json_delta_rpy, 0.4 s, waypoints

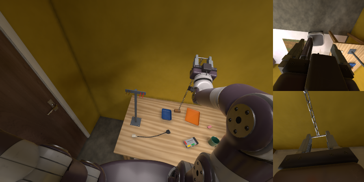R 514 -321 1615, 92 -29 26, 30 95 1, 49. L 128 499 1246, 0 0 -100, 96 -28 0, 94. Base. Camera 26 8 1863, 72 0 -70, 1 -100 0

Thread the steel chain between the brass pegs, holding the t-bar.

{"right": {"position": {"x": 21.3, "y": 98.6, "z": 68.3}, "rotation": {"roll": -1.8, "pitch": -5.3, "yaw": 12.7}, "grip": 0.41}, "left": {"position": {"x": 0.1, "y": 0.1, "z": -0.1}}, "base": {"forward": 0.1, "left": -0.1, "turn_left": 0.0}}
